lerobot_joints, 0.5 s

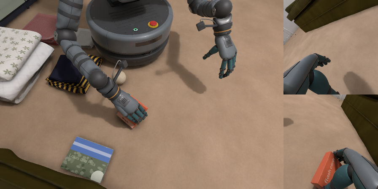R joints 9 34 -14 94 55 -59 -10, 436 -184 58, -10 22 -97, 92 40 0, 96, tips 15 -11 124, 21 108 123, 4 102 126, -13 103 122, -28 99 105. L joints 14 29 -14 117 20 -86 24, 450 200 156, 0 0 -100, -100 0 0, 96, tips 15 12 123, 21 -106 124, 4 -106 125, -13 -107 122, -28 -104 102. Torso joints 25. Camera 682 -290 650, -43 24 -87, 45 89 3
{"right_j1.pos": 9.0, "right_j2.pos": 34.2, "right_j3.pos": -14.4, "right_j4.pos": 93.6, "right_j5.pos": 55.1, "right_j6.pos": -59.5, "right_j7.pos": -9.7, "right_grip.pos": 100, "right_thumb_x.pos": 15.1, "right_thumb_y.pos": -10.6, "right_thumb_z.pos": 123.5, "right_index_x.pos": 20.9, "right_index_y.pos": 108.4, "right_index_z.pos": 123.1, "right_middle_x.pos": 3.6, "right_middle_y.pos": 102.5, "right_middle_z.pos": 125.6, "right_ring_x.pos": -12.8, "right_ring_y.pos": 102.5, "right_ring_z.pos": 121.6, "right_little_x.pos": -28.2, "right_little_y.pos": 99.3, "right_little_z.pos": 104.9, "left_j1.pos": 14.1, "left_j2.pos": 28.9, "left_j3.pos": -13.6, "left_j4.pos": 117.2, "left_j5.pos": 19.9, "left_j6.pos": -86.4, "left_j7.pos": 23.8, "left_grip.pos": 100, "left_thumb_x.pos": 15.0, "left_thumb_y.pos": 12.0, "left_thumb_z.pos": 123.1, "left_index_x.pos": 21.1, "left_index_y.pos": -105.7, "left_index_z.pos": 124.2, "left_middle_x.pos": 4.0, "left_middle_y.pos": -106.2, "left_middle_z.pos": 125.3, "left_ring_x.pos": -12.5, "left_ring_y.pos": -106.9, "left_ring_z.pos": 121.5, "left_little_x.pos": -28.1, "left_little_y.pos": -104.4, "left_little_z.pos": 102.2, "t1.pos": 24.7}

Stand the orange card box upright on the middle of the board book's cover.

{"right_j1.pos": 9.3, "right_j2.pos": 33.2, "right_j3.pos": -6.5, "right_j4.pos": 84.3, "right_j5.pos": 69.9, "right_j6.pos": -59.5, "right_j7.pos": -9.4, "right_grip.pos": 90, "right_thumb_x.pos": 15.0, "right_thumb_y.pos": 11.8, "right_thumb_z.pos": 127.7, "right_index_x.pos": 20.7, "right_index_y.pos": 96.0, "right_index_z.pos": 126.9, "right_middle_x.pos": 3.8, "right_middle_y.pos": 94.5, "right_middle_z.pos": 126.2, "right_ring_x.pos": -12.5, "right_ring_y.pos": 98.9, "right_ring_z.pos": 122.3, "right_little_x.pos": -28.2, "right_little_y.pos": 99.1, "right_little_z.pos": 105.0, "left_j1.pos": 14.1, "left_j2.pos": 28.9, "left_j3.pos": -13.6, "left_j4.pos": 117.2, "left_j5.pos": 19.9, "left_j6.pos": -86.4, "left_j7.pos": 23.8, "left_grip.pos": 100, "left_thumb_x.pos": 15.0, "left_thumb_y.pos": 12.0, "left_thumb_z.pos": 123.1, "left_index_x.pos": 21.1, "left_index_y.pos": -105.7, "left_index_z.pos": 124.2, "left_middle_x.pos": 4.0, "left_middle_y.pos": -106.2, "left_middle_z.pos": 125.3, "left_ring_x.pos": -12.6, "left_ring_y.pos": -106.9, "left_ring_z.pos": 121.5, "left_little_x.pos": -28.1, "left_little_y.pos": -104.4, "left_little_z.pos": 102.2, "t1.pos": 24.8}
